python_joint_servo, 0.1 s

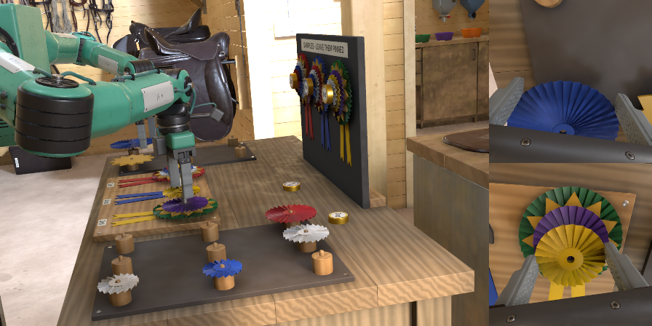R joints 66 62 -78 128 75 -89 51, 437 -267 948, 0 -1 -100, 24 -97 1, 75. L joints 77 77 -96 136 -105 79 -134, 373 328 939, 0 0 -100, -26 -97 0, 104. Torso joints 686. Base. Camera 401 -1429 1281, 14 96 -24, 98 -17 -8
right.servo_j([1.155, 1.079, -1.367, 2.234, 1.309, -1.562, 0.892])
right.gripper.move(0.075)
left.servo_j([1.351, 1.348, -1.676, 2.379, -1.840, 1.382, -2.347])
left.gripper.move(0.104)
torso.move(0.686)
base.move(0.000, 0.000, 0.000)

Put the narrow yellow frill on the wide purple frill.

right.servo_j([1.155, 1.079, -1.367, 2.232, 1.309, -1.561, 0.889])
right.gripper.move(0.070)
left.gripper.move(0.097)
